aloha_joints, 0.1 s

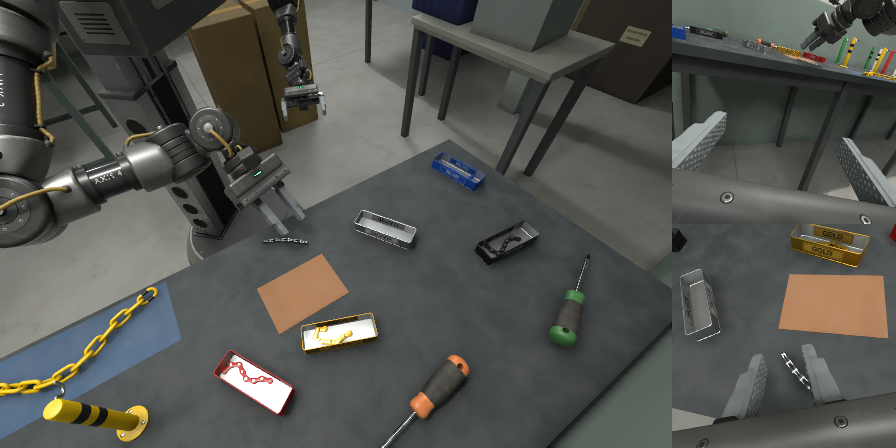R joints 10 54 -45 129 23 -85 -120, 471 -390 59, 64 -31 -70, -43 -90 1, 36. L joints 18 47 -86 103 18 21 -150, 340 93 -16, 38 -92 -7, -92 -38 0, 110. Torso joints 732. Camera 668 -718 507, -19 59 -78, 97 23 -6
[0.310, 0.828, -1.501, 1.796, 0.316, 0.375, -2.619, 1.00, 0.168, 0.937, -0.786, 2.244, 0.409, -1.478, -2.099, 0.33, 0.732]

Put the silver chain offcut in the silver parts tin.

[0.310, 0.828, -1.501, 1.797, 0.315, 0.373, -2.620, 1.00, 0.169, 0.940, -0.796, 2.247, 0.401, -1.476, -2.079, 0.33, 0.732]
